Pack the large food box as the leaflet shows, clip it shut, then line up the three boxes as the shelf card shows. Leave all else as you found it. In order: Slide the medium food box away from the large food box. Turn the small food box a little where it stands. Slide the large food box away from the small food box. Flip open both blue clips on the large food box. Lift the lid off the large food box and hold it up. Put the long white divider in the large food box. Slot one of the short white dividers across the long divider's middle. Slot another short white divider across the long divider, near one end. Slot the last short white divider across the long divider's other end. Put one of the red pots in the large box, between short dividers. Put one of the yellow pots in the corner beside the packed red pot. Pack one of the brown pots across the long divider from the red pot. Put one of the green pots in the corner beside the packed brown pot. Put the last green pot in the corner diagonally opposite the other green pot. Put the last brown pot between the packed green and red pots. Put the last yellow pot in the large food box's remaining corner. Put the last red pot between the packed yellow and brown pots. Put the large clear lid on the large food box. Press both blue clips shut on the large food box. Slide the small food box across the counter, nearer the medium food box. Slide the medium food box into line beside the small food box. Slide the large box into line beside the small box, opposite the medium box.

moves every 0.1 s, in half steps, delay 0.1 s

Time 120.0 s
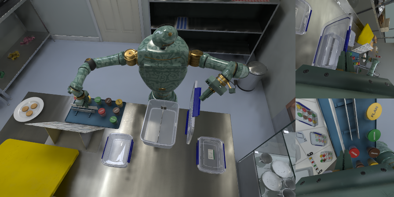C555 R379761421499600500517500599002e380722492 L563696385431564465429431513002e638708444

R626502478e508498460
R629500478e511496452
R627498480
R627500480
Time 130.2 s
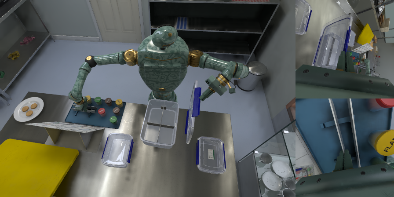C555 R358794434500600500517500599002e379724501 L563696385431564465429431514002e638708444

R500450500
R500398500
R503380503
R507384501
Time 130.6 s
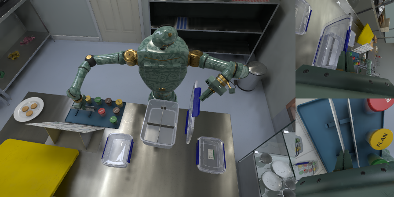C555 R358784433499600500517501599002e379722503 L563696385431564465429431514002e638708444

R521404493501500499500
R544430484
R573460474
R596484466500502500500
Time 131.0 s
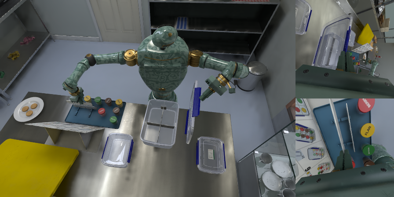C555 R363763432499600500517501599002e379720502 L563696385431564465429431513002e638708444

R606496461
R610500460e504502453
R613500460e508498443
R614500458e511496441
